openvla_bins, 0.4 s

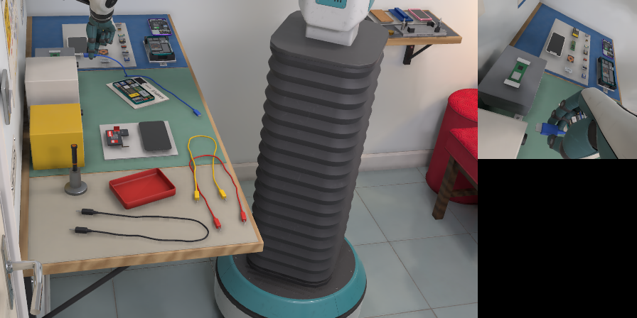R -429 -308 1933, -23 90 36, -6 -38 92, 9, tips 13 35 124, 24 59 126, 7 60 125, -10 43 56, -22 42 51. Base. Camera 1020, 8 -83 -56

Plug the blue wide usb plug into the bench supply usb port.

136 166 144 144 104 138 0 128 128 128 128 128 128 128 128 128 128 128 128 128 128 128 128 128 128
